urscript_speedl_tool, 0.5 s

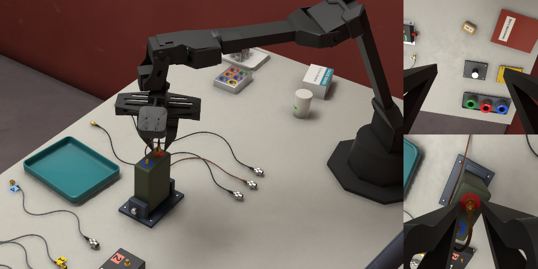R -33 778 986, 2 100 0, 100 -2 -5, 19. L -300 615 437, 6 100 4, -48 7 -88, 66. Camera 1734, 4 60 80, 100 -6 0

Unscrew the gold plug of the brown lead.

speedl(in_tool([0.001, 0.000, 0.000, 0.00, 0.00, 0.89]), a=5) # right
rq_move(182) # right
speedl(in_tool([0.000, 0.000, 0.000, 0.00, 0.00, 0.00]), a=5) # left
rq_move(0) # left
